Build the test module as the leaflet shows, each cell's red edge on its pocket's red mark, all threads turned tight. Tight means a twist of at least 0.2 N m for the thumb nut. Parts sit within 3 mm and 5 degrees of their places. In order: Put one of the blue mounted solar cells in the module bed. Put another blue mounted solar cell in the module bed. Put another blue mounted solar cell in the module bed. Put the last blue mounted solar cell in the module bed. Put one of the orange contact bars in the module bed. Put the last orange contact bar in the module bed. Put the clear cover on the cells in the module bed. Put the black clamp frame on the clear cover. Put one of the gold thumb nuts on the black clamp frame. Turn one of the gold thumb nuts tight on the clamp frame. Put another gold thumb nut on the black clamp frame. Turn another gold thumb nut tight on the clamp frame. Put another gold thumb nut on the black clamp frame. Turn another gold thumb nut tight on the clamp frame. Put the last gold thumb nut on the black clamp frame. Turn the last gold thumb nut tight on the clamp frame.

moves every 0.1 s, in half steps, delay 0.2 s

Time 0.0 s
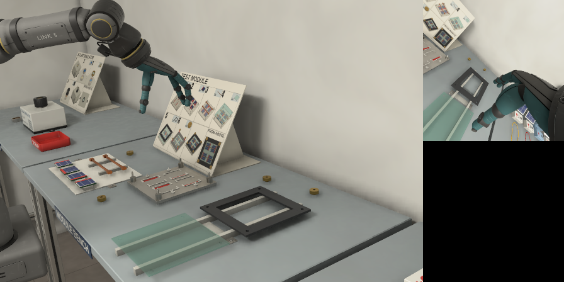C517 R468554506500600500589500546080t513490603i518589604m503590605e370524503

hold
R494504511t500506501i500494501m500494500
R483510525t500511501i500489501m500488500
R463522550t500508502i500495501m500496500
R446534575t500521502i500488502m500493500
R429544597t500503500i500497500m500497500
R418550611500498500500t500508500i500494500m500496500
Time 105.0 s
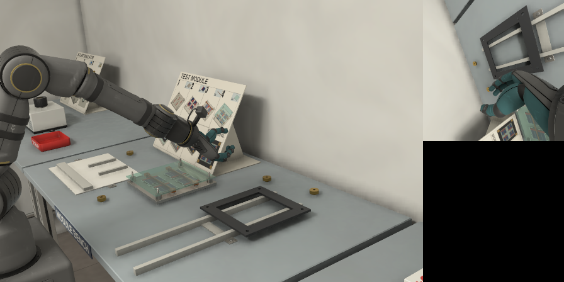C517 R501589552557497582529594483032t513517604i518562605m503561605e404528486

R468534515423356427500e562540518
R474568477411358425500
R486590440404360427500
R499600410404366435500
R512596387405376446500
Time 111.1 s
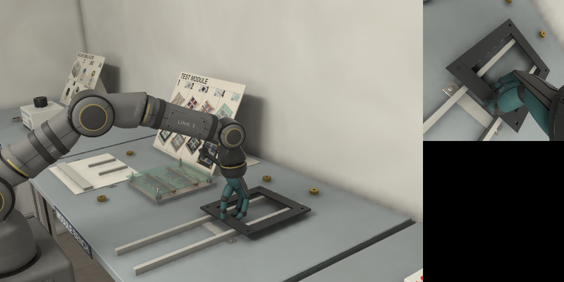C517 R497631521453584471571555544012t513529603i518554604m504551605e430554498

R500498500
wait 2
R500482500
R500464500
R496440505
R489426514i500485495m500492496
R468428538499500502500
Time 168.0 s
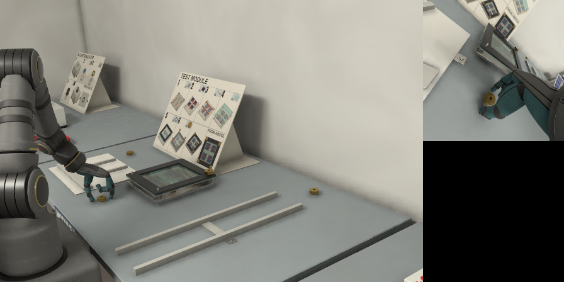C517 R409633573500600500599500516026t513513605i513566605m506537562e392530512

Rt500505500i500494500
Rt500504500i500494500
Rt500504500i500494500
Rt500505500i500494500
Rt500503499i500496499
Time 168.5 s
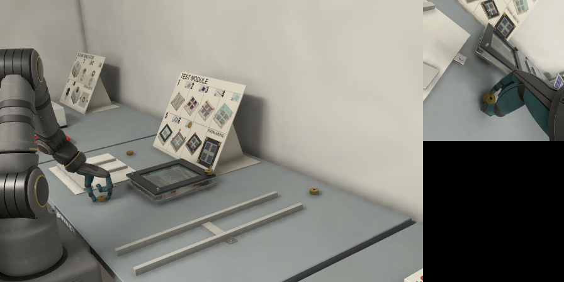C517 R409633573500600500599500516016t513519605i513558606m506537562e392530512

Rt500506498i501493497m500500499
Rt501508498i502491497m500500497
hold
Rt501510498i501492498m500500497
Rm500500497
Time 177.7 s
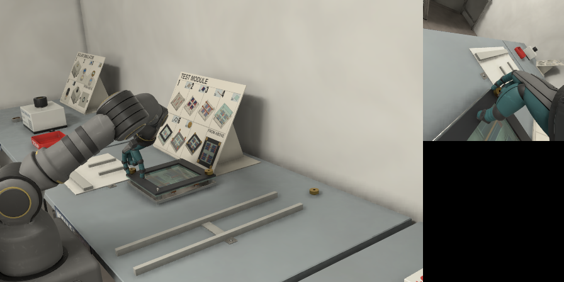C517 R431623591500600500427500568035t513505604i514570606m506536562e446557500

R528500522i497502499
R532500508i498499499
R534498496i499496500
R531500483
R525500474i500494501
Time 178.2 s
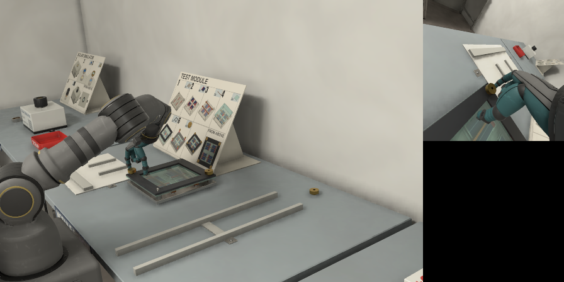C517 R433623596500600500427500568040t513505604i512578605m506536562e446560505

R513500467i501492501
R500498462i503491501
R483498464i503492501
R469500471i503495501e504490475
R466498488i502499501
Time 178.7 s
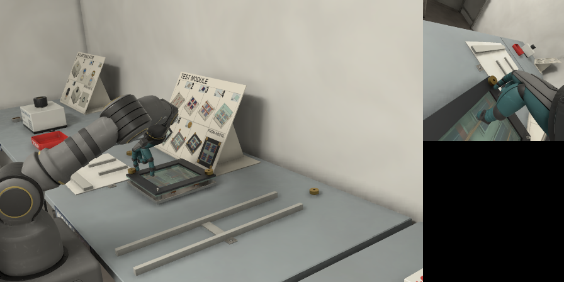C517 R439623593500600500428500569038t513505604i510574605m506536562e447559501

R466500504i501502500
R471500518i500504500
R479500527i499506500
R492500532i499507500
R505500532i498507499
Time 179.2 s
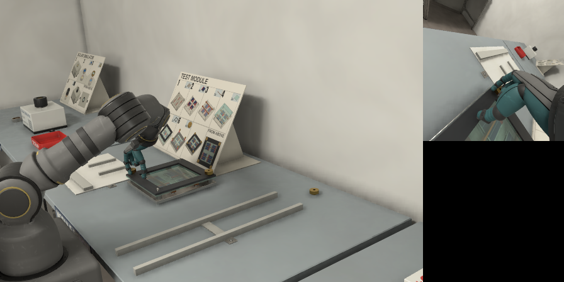C517 R432624590500600500427500568035t513505604i514568606m506536562e447558499

R519500528i497506499
R528498519i497502499
R532498508i498499500
R532498498i499497500
R530500485i500495500
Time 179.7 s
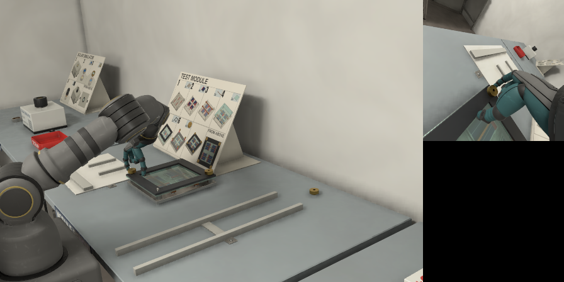C517 R433624596500600500427500568040t513505604i512579605m506536562e446560504

R524500476i501494500
R513498467i502493501
R500498462i503492501
R483498464
R469500471i504495501
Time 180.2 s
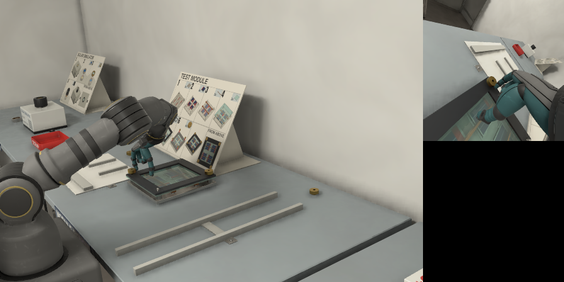C517 R438624594500600500427500569039t513505604i510577604m506536562e447561502

R464500487i503499501
R465500503i501502501
R472498516i500503500
R479498527i499504500
R494498531i499504499
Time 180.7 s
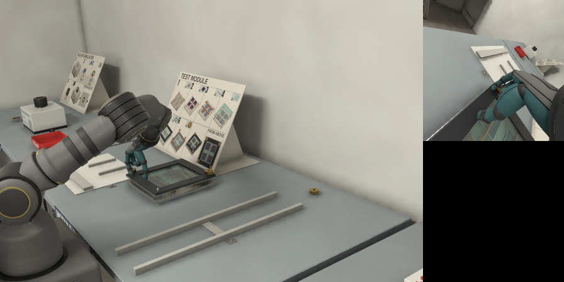C517 R434624589500600500427500568035t513505604i514569606m506536562e447557498

R505500532i498506499
R519500528i497506499
R530500521
R534500509i497499500
R534500499
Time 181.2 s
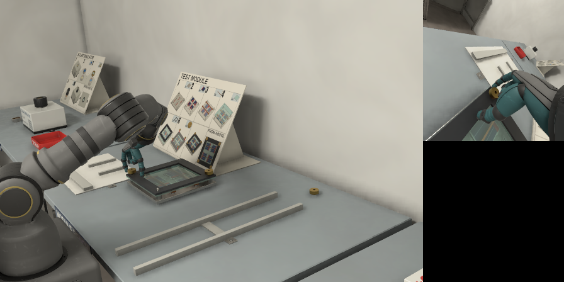C517 R431624594500600500427500568038t513505604i515575605m506536562e446559504

R530498485i500495501
R524498476i501494501
R513498467i502493501
R500498462i503492501
R483498464i503492501
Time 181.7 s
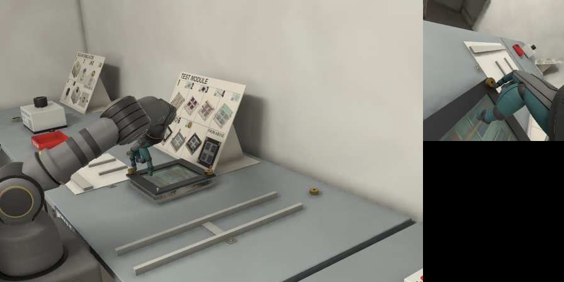C517 R437624595500600500427500568040t513505604i510579604m506536562e447561504

R468500470i503495500
R464500487i503499500
R466500504i501502500
R472500516i500504500
R479500527i499505500
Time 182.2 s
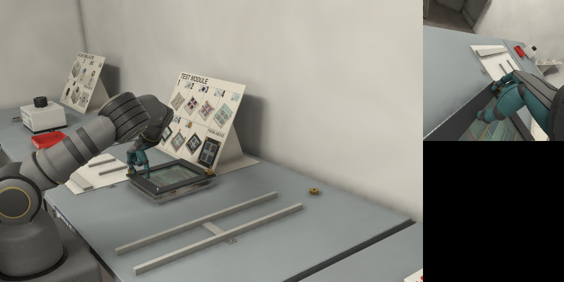C517 R435624589500600500427500568035t513505604i513569605m506536562e447557498

R491500534i498506500
R498500539i498506500
R494500541i497506499
R484500536
R481500524i500499500
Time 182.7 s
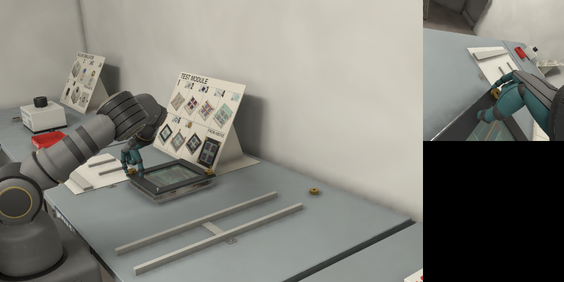C517 R430624594500600500427500568038t513505604i514574606m506536562e446558503

hold
Ri501498500
hold
hold
hold
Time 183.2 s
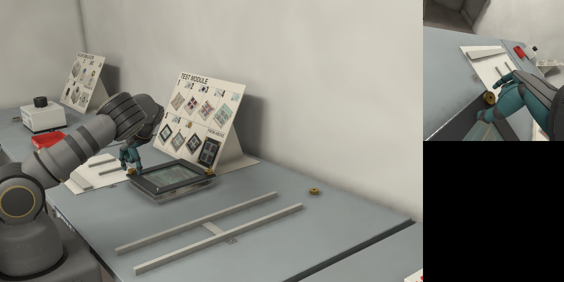C517 R428624599500600500427500568038t513505604i513574605m506536562e444559507

hold
R525498491
R545496485
R553496481502500501500
R547498479
R534498476
R526500470i500496501
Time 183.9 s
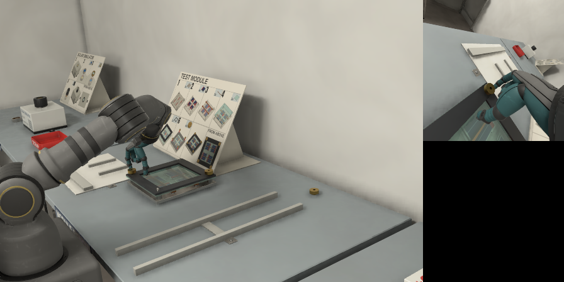C517 R434624597500600500427500568038t513505604i512575605m506536562e445560506

R516498464i501493501
R501498460i503491502
R483500464i504491501e506490469
R467500471i504494501
R463500489i503498500
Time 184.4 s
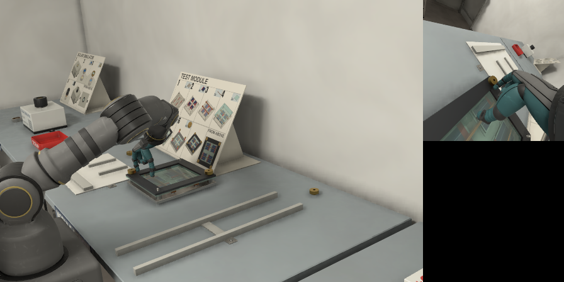C517 R439624593500600501428499569038t513505604i510575605m506536562e447559501

R465500503i501501500
R472498516i500502500
R480498525i499504500
R494498531i499505500
R505500532i498507500
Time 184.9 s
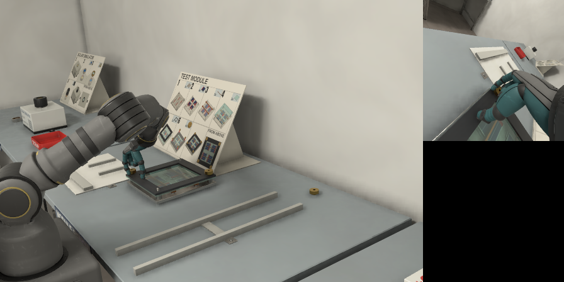C517 R431624591500600500427500568035t513505604i514568606m506536562e447558499

R518500529i498507499
R530500521
R534500509i497500499
R534500496i498497500
R530500485
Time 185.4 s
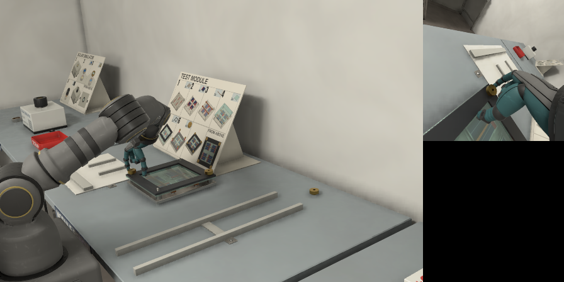C517 R433624596499600500427499568040t513505604i513579605m506536562e446560504

R523498474i500494501
R513498467i501493501
R501498463i502491501
R484498465i503492501
R468500470i503494501
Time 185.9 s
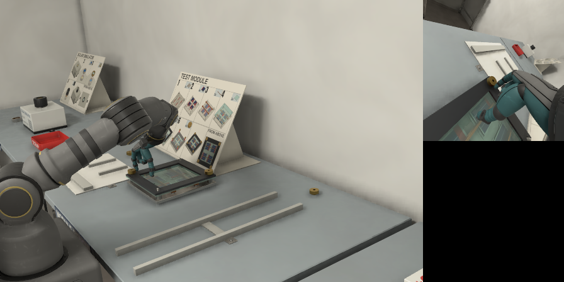C517 R438624593500600501428499569039t513505604i510577605m506536562e447561502

R463500486
R465500503i502501500
R471500518i501503500
R479498527i500505500
R492498532i499508500
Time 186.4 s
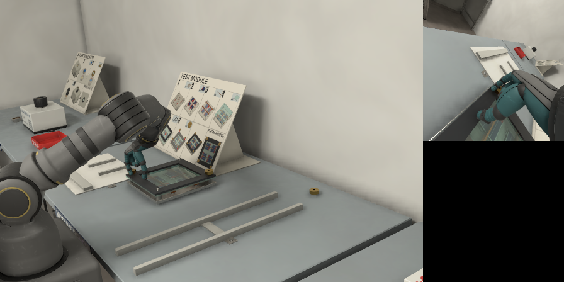C517 R433624590500600501427499568034t513505604i513568606m506536562e447557498

R505500532i498509500
R519500528i498508499
R528500519i497504499
R532500508i498500499
R532500498i498498500
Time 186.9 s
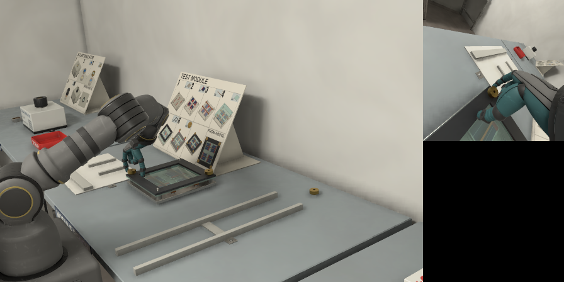C517 R432624596499600500427499568039t513505604i513578605m506536562e446559503

R530500485i499496500
R524498476i500494501
R513498467i501493501
R501498463i503492501
R483498464i503492501
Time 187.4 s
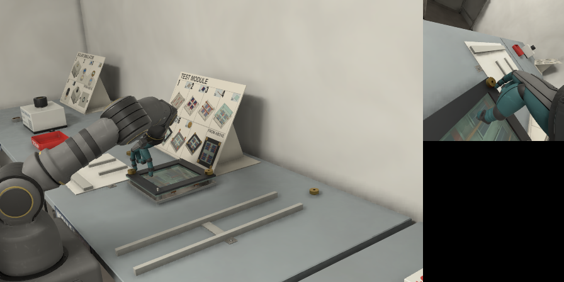C517 R438624595500600501427499569040t513505604i510579604m506536562e447561503

R467500471i504494501
R463498489
R465500503i502501500
R472500516i501503500
R480500525i500505500
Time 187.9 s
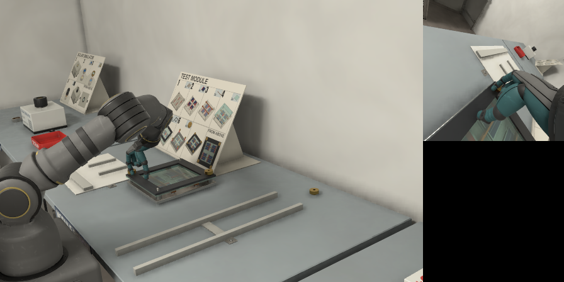C517 R434624589500600501427499568035t513505604i514568606m506536562e447558498

R492498532i499506500
R505498532
R519498528i498506500
R528500519
R532500508i497500500
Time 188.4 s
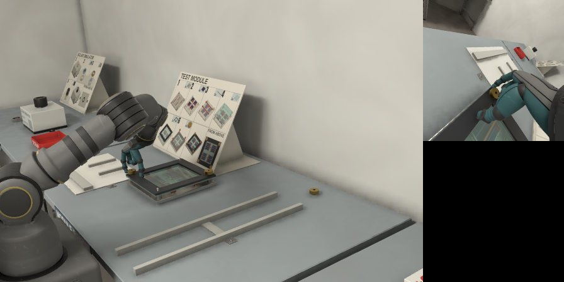C517 R431624594499600500427500568038t513505604i515575606m506536562e446558502

R532500498i498497500
R530500485i498495500
R525498474i500494500
R513498467i501492500
R501498463i502491500
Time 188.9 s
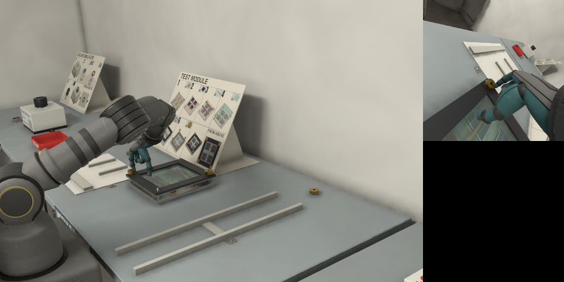C517 R436624596500600501427499568041t513505604i511580605m506536562e446561504

R484498465i503492500e506488469
R469500471e504488475
R464498487i502499501e499490489
R465500503i501502501
R465498516i501504501
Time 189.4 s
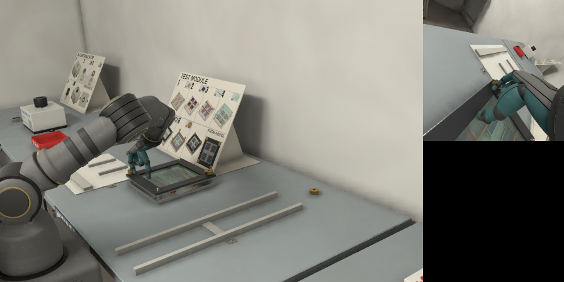C517 R435624590500600501427499569035t513505604i513569605m506536562e447558499

R468498528i500506500
R474498546i499507500
R482500555i499506500
R490500545i499503500
Ri499500500
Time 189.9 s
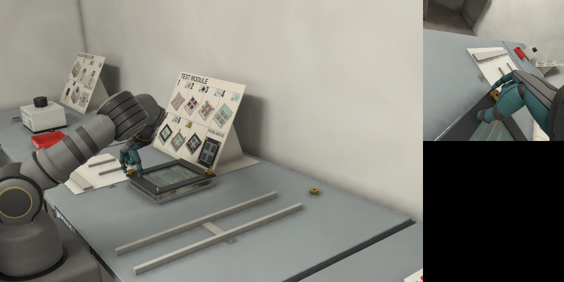C517 R429624594500600500427500568037t513505604i513573606m506536562e446558502

Ri500499500
hold
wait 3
R525498491
R545500485498500499500
R554500479
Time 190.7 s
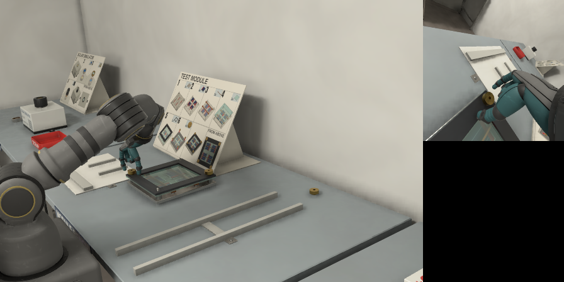C517 R428624599500600500427499568038t513505604i513574606m506536562e444560507

R547500479
R534498476
R525498471i500496500
R513498464i501493500
R501498460i502491501
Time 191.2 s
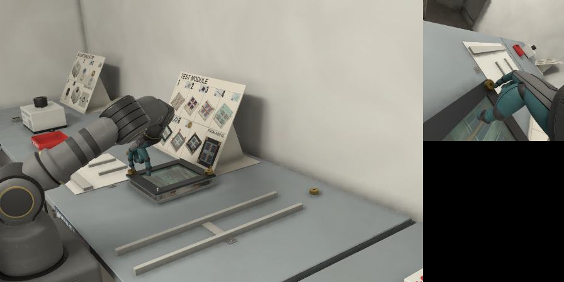C517 R436624596500600500427500568040t513505604i512579605m506536562e446561505

R483498464i503492501
R469500471i504495501
R463498489
R465500503i501502500
R472498516i500503500
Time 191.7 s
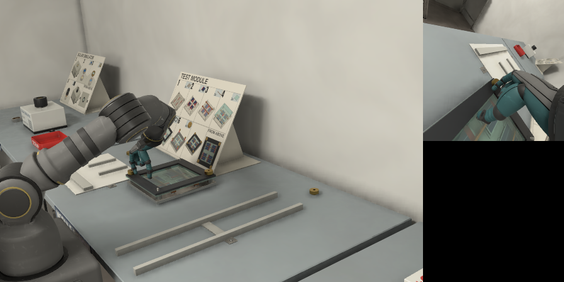C517 R437624590500600500427500569036t513505604i512570605m506536562e447558499

R480498525i499505500
R494498531i499505499
R506500535i498508499
R519500538i497510499
R523500536i497509499
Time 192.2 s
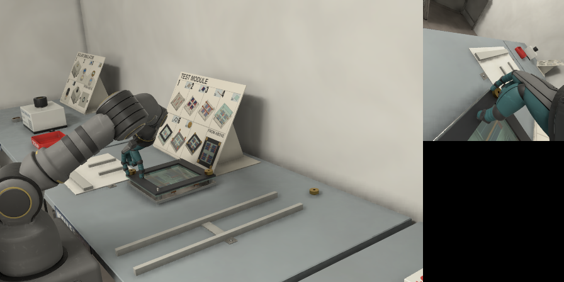C517 R431624592500600499427501568034t513505604i515567606m506536562e446557501

R502500530i495507499
R477500520
R465498508i498498500
Ri501496501
Ri502495501
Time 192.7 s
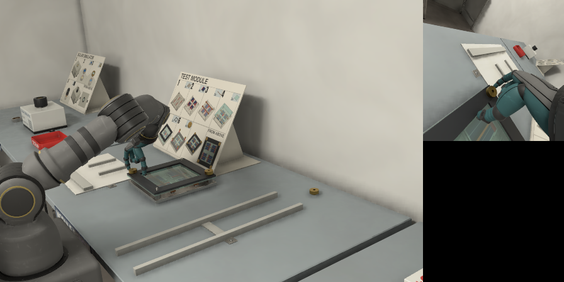C517 R431624598500600499427500568040t513505604i511579604m506536562e445560507

R497498500
hold
hold
hold
R501490498
